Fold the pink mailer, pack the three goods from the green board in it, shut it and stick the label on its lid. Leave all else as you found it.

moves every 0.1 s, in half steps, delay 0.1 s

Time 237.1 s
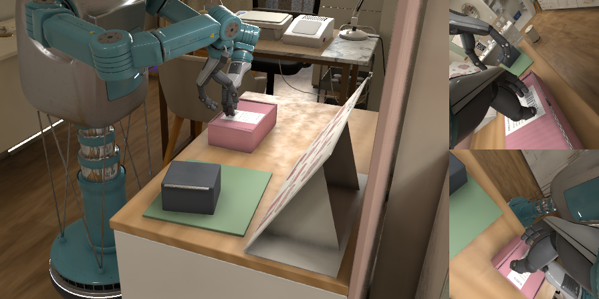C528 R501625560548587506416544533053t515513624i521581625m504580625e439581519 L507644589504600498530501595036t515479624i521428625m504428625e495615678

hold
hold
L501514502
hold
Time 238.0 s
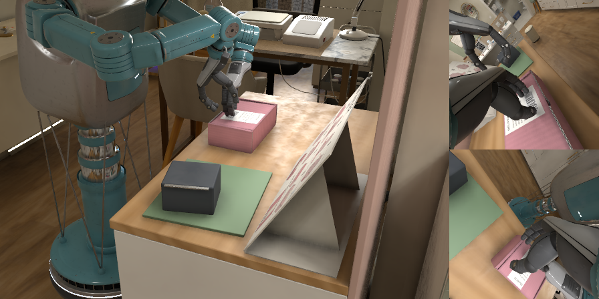C528 R501626559548587506416544533053t515513624i521581625m504580625e439581519 L507640590503600498530501595035t515478625i521428626m504428625e496613679

R501500502 L535458572494478502500
L543474578494466502500
L547484580494462502500
L549484582493460501500
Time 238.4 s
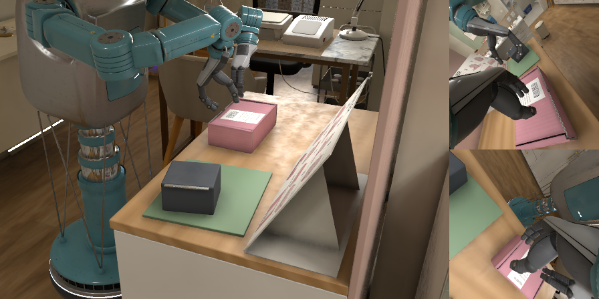C528 R501625560548587506416544533053t515513624i521581625m504580625e439581519 L515632606503600494512505599035t515478625i521428626m504428625e496613695

L550486583493460501500
L549486582494460502500
L549486582494460502500
L546484579493462501500
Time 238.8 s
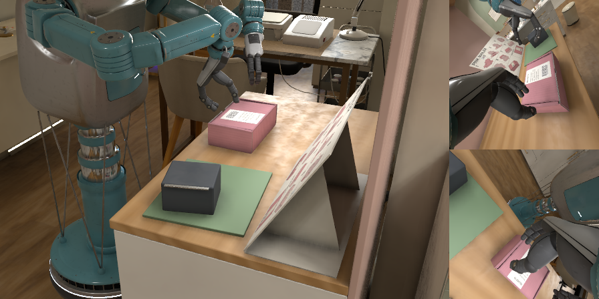C528 R501625560548587506416544533053t515513624i521581625m504580625e439581519 L524629621504599491485510598035t515478625i521428626m504428625e493612708

L537486565493468501500
L528492547496478501500
L515496524498488501500
hold
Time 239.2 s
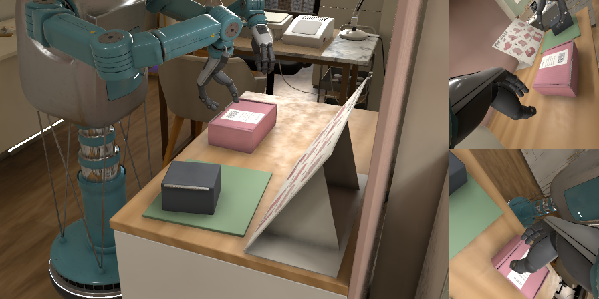C528 R501625560548587506416544533053t515513624i521581625m504580625e439581519 L533626635506599487463514592035t515478625i521428626m504428625e488609720

L500500500
hold
hold
hold
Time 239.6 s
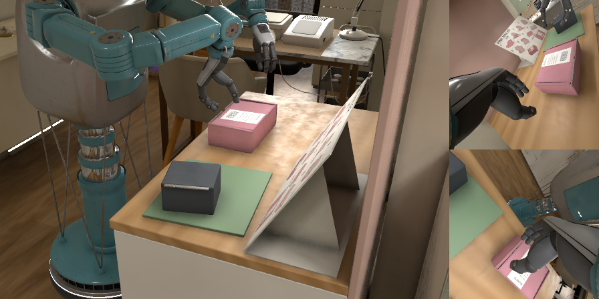C528 R501625560548587506416544533053t515513624i521581625m504580625e439581519 L533626636505599487461514591035t515478625i521428626m504428625e488609720

hold
hold
hold
hold
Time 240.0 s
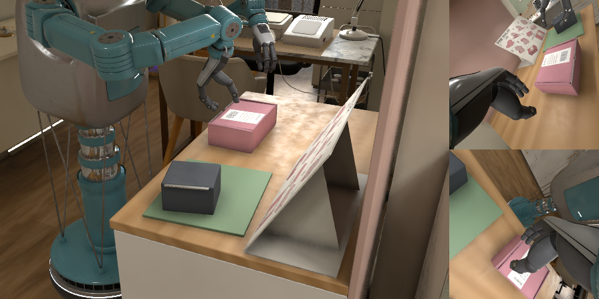C528 R501625560548587506416544533053t515513624i521581625m504580625e439581519 L533626636505599487461514591035t515478625i521428626m504428625e488609720

done
